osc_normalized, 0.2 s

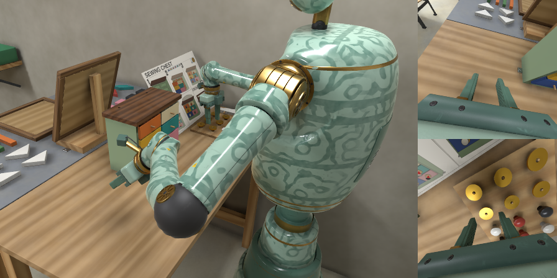R 477 -277 67, -11 1 -99, -18 -98 1, 50. L 434 329 125, 71 6 -70, 8 -100 0, 41. Base. Camera -162 887 716, 43 -76 -49, -86 -51 5

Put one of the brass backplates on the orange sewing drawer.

[-0.013, 0.011, -0.081, 0.000, 0.000, 0.000, 0.09, 0.000, 0.000, 0.000, 0.000, 0.000, 0.000, 0.26, 0.000, 0.000, 0.000]
